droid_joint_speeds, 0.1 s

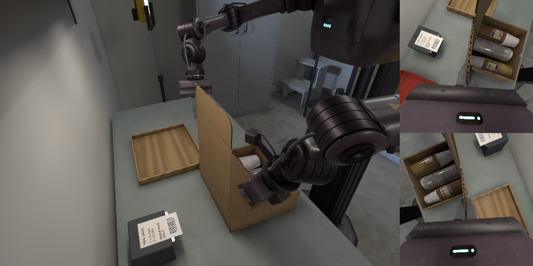R joints 70 37 -73 81 -70 -3 -125, 578 -97 250, 14 41 -90, 96 -29 2, 2. L joints 65 55 -73 76 -63 15 -146, 577 254 225, 18 -54 -83, -96 -29 -2, 2. Torso joints 901. Base. Camera 775 569 647, -24 -79 -56, -94 33 -6

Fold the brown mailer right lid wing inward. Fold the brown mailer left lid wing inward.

[-0.20, 0.19, 0.08, 0.58, 0.20, -0.54, 0.83, 1.00, -0.39, 0.38, 0.21, 0.74, 0.51, -0.49, 0.84, 1.00, 0.000, 0.000, 0.000, 0.00]
